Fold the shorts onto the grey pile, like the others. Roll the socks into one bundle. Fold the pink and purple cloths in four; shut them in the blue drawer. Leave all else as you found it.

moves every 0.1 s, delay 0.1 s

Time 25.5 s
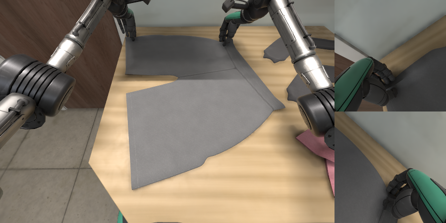C559 R562582388499600504488496599016t516535622i521564625m504567625r488564622l472566609e586556283 L459581397500600504510504401020t515468624i521433626m504434626r488433622l472431609e438548291 E500542

Rt500500501r500498500l500499500 Lt500509501
Rt499498501i500501500 Lt500508502
Rt500500501i500499500m500499500l500498500 Lt500502501i500503500m500502500r500502500l500503500
Rt500503499i500497500m500498500r500499500 Lt500497500i500504499m500501500r500506500l500507500
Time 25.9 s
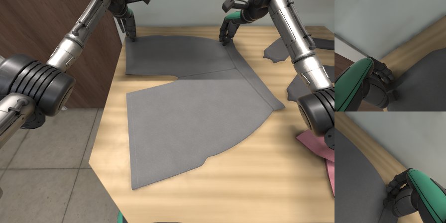C559 R562581388499600504488496599016t516535623i521565625m504567625r488563622l472565609e586556283 L459581397500600504510504401026t515473624i521433626m504433625r488432622l472430609e438548291 E500542

Rt500504499 Lt500499500i500502500m500502500r500502500l500502500
Rt500503499m500498500r500498500l500499500 Lt500496499i500503499r500505500l500504500
Rt500503499i500498499m500498499l500499500 Lt501490498i500505499m500503499l500503500
Rt501508497i500495498m500496499l500499500 Lt500497500i500502500m500503500r500501500l500501500
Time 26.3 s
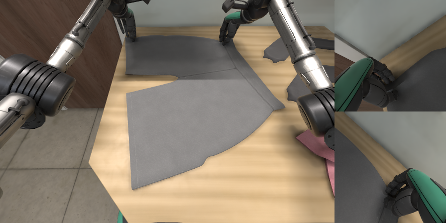C559 R562582388499600504488496599010t516538622i521562624m504565625r488561622l472563609e586556283 L460581397500600504510504401017t515469623i521438625m504435625r488439622l472436609e438548291 E500542

Rt501510497i500494498 Lt501495499i500503499m500502499r500503500l501503500
Lt501488496i500507498m500504499r500503500
Rt501510497i500494499m500497499r500499500l500499500 Lt502479492i500512496m500507498r500504500l500504500
Rt502515493i500490497m500494498r500498500 Lt502478491i499512496m500507498
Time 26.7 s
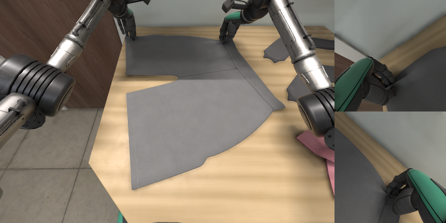C559 R562582388499600504488496599002t516544620i521559624m504563624r488561622l472562609e586556283 L459582397500600504510504401004t516460621i521443623m504439624r488441622l473439609e438548291 E500542

Rt502517492i499488496m500493498l500498500 Lt502481491i499512496m500506498r500502500l500502500
Rt502519490i499487495m500493498r500497499l500498500 Lt503480490i499513495m500505498r500502500l500502500
Rt502519490 Lt503479490i500515495m500505499r500503500l500503500
Rt503520490i500486495m500494498l500498500 Lm500505498
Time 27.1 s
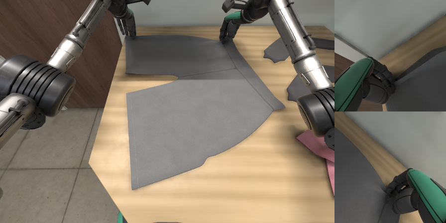C559 R562582388499600504488496599000t516546620i521559624m504559624r488558622l472560609e586556283 L460582397500600504510504401000t516456621i521443624m504444623r488444622l472442609e438549290 E500542

Rr500498500 Lt503478489i499517494m500506498r500502500l500502500
Ri499485495l500498500 Lt503478489i498517493m500507498r500502500l500502500
Rt502520490i498484494m501494498r500498500 Lr500502500l500502500
Lt503477489i498518493r500502500l500502500
Rt503521489i499483494m501494498l500499500 Lm501507497r500502500
Rm500493498r500499500 Ll500502500
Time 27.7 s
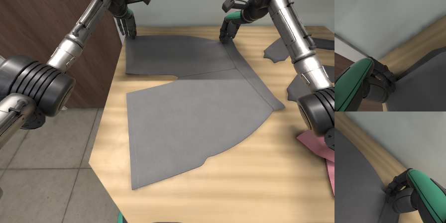C559 R562581388499600504488496599000t516547621i521559625m504558624r488555621l472558609e586556283 L459582397500600504510504401000t516455621i524444625m504445624r488448622l472446609e438549291 E500542

Rl500499500 Lt503477488i495518492m501508497r500502500
Rt503522488m500493497r500498500l501498500
Ri498483493 Lt503476488i497519492
hold
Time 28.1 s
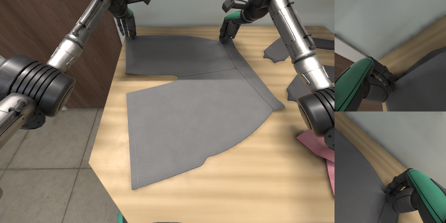C559 R562581388499600504488496599000t516546621i522558625m504557624r488555621l472556609e586556283 L460582397500600504510504401000t514455621i519443626m504446624r488450622l472448609e438549291 E500542

Rt503523488 Lm500509496l501501500
Ri500482493m501493497 Lr500502500
Lt503476487i491513494m500510496l500502500
hold
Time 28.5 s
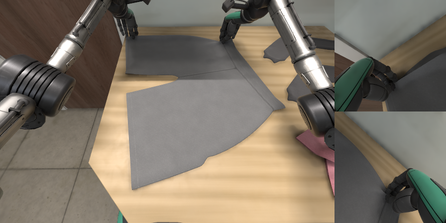C559 R562581388499600504488496599000t516547621i522558625m504557624r488553621l473555609e586556283 L460582397500600504510504401000t515454621i528449624m504445625r488451622l473449610e438549291 E500542

Rr500499500l500499500 Li494515493
Rm500492497 Li500519492
Lm502511495
hold
R500500500t502523487 L499499500
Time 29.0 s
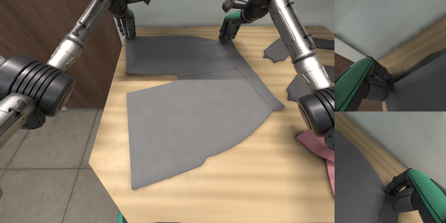C559 R562581388499600504488496599000t517547621i523558625m504556625r488553621l473554609e586556283 L460582397499600504510504401000t511453621i519446626m503444626r488451622l472450610e438549291 E500542

R500497500 L499496500t508476487i501519491r500501499
R500492499501500500500 L500489499501500500500
R500486497502500500500r500499500 L500482496503500500500
R501482495504500500500i497481493 L501478493504499500500m501512494
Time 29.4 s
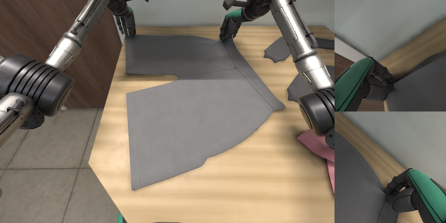C560 R562579387499600505488495599000t517547621i523558625m504555624r488553622l473554609e587555282 L460578396499600505510506401000t512453621i521447626m504444626r488452621l472450610e436549290 E500542

R501482493506500500500 L501479491506499500500e484506496
R501484491507499501500i497481492e516505489 L502481489507499501500
R502486490508499501500t503524488m501493497r500499500l500499500e519506486 L502483486508500501500
R502487488509499501500 L503485482509500501500
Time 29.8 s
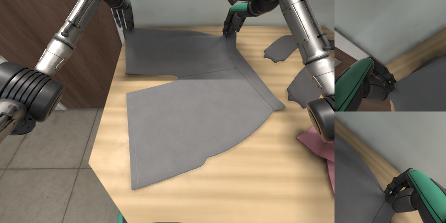C560 R562572385498599513487487598000t516547621i522557626m504555624r488552622l473554609e590557280 L460571393498599514511514402000t512453621i521447626m503444626r488452621l472450610e431551288 E500542

R502489486509499501500t503524487 L503486480509499501500
R501491488507499501500m500492496 L502490482507499501500
R501494492505500501500 L502494487504500500500
R501497496502500501500 L501498493502500500500
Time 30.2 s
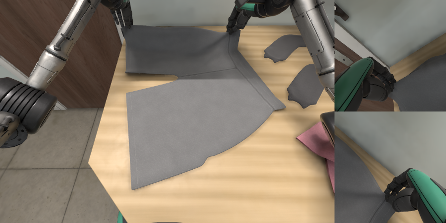C559 R563568381497597524487475596000t516547622i522558626m504555625r488551622l473553609e597560274 L461565386497597525512525404000t512453621i521447626m503444626r488452621l472450610e424557284 E500542

hold
hold
hold
hold
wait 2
